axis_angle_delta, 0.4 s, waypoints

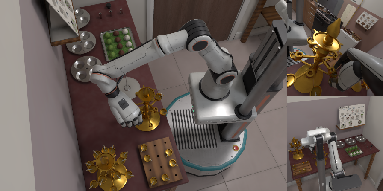R 511 188 148, -9 -2 -100, -59 81 4, 21, tips 21 36 177, 22 97 178, 9 60 102, -14 59 91, -31 56 84. Base. Camera 497 717 1358, -3 -47 -88, -100 7 0

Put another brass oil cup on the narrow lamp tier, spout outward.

position: -0.8 3.1 2.0; rotation: 0.01 -0.24 0.97 0.7; gripper: 2.2; thumb: 0.0 0.0 0.0; index: 0.0 0.0 0.1; middle: 0.0 0.2 0.4; ring: 0.0 -0.1 0.2; little: 0.1 0.0 0.1
base: 0.0 0.1 0.0
